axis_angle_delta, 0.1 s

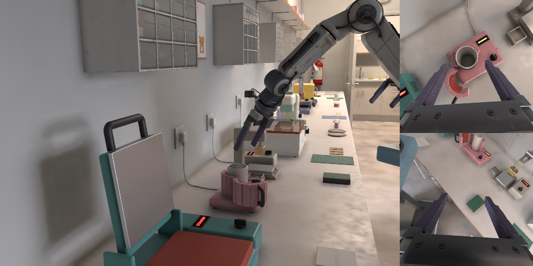R 587 -22 333, 6 74 -68, 100 0 9, 80. L 636 560 223, 47 17 -87, 32 -95 -1, 80. Camera -390 1199 501, 89 -41 -19, -42 -91 -2

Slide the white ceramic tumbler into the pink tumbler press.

right position: 0.0 0.0 0.0
left position: -0.6 -0.2 1.0; rotation: -0.72 0.62 -0.31 0.3
